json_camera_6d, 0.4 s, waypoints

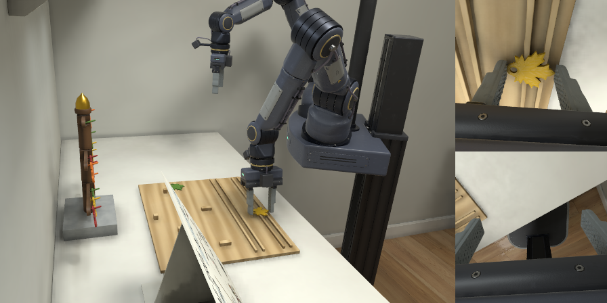R -35 -234 1462, -6 93 36, 12 -35 93, 110. L 95 166 1165, -1 98 20, 95 -5 31, 53. Base. Camera 591, 6 -93 -36
{"right": {"position": [-0.035, -0.234, 1.462], "rotation": [-0.990, -0.101, 0.094, 0.124, -0.348, 0.929], "gripper": 0.110}, "left": {"position": [0.095, 0.166, 1.165], "rotation": [-0.315, -0.188, 0.930, 0.949, -0.055, 0.310], "gripper": 0.053}, "base": [0.000, 0.000, 0.000]}

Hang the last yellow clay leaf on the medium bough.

{"right": {"position": [-0.035, -0.234, 1.462], "rotation": [-0.990, -0.103, 0.093, 0.124, -0.348, 0.929], "gripper": 0.110}, "left": {"position": [0.091, 0.149, 1.158], "rotation": [-0.318, -0.183, 0.930, 0.948, -0.038, 0.317], "gripper": 0.047}, "base": [0.000, 0.000, 0.000]}
